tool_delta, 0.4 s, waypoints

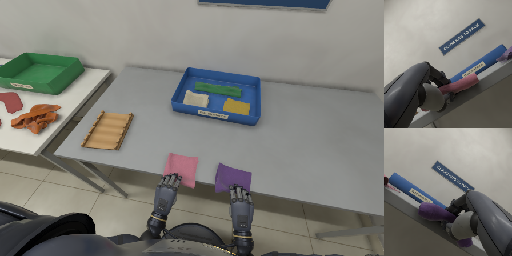R 158 630 183, 4 47 88, 1 -88 47, 2, tips 16 40 123, 21 58 126, 4 56 124, -12 54 122, -28 53 110. L -55 629 222, 28 47 84, -15 88 -44, 0, tips 16 -41 122, 21 -57 125, 4 -57 124, -13 -54 122, -27 -56 109. Base. Head 10 52. Camera 641, 0 79 61, 100 0 0

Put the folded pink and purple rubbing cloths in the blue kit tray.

R498542488507501501498t501515494i499490497m500496498r500498499l500500500 L497457488492500500499t501487495i499509496m500502499r500501500l500501500 B500500500 E500500
